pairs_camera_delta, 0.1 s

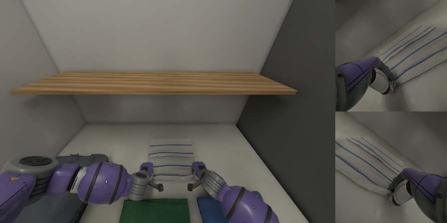R 150 353 612, 0 78 62, -2 -62 78, 1, tips 17 43 122, 22 59 125, 4 59 125, -13 55 122. L -95 355 607, 0 78 62, 3 62 -78, 0, tips 18 -44 121, 21 -59 125, 4 -58 124, -13 -55 122. Base. Head 0 34. Camera 1452, 0 -83 -56

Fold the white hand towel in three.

R: position x=+1 y=+2 z=+1 rotation rx=-0.3 ry=+0.0 rz=+0.0 grip=-1 thumb thumb_x=+1 thumb_y=+22 thumb_z=-11 index index_x=-2 index_y=-17 index_z=-6 middle middle_x=+1 middle_y=-9 middle_z=-3 ring ring_x=+0 ring_y=-2 ring_z=+0 | L: position x=+0 y=+2 z=+1 rotation rx=-0.3 ry=+0.0 rz=+0.0 thumb thumb_x=+1 thumb_y=-20 thumb_z=-10 index index_x=-1 index_y=+16 index_z=-6 middle middle_x=+0 middle_y=+6 middle_z=-3 ring ring_x=+0 ring_y=+0 ring_z=+0 | base forward=+0 left=+0 turn_left=+0.0 | head pan=-0.1 tilt=+0.0
